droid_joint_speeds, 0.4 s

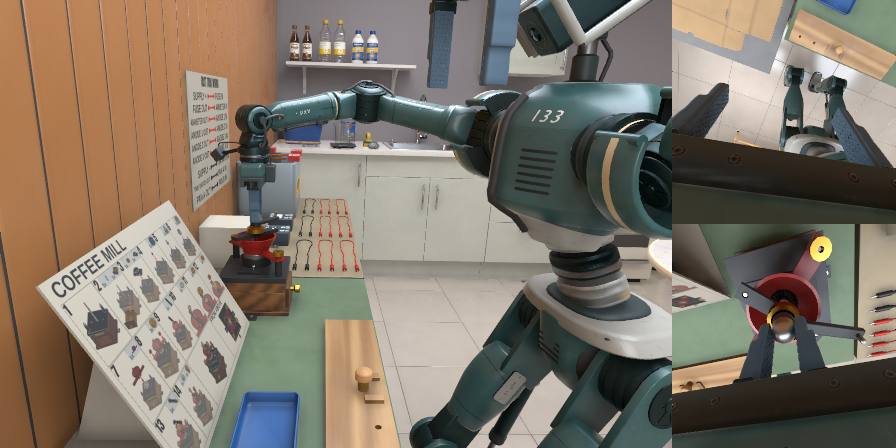R joints 106 46 -113 77 -76 82 37, 544 -319 968, -1 -1 -100, -16 -99 1, 23. L joints 146 52 -105 100 -51 113 -129, 349 261 1249, 0 0 -100, 0 -100 0, 110. Torso joints 384. Base. Camera 541 684 1224, -17 -95 -26, -99 17 3

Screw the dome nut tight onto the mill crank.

[0.04, -0.02, -0.09, -0.02, 0.07, -0.03, 2.03, 1.00, 0.00, 0.00, 0.00, 0.00, 0.00, 0.00, 0.00, 0.00, 0.001, 0.000, 0.000, 0.000]
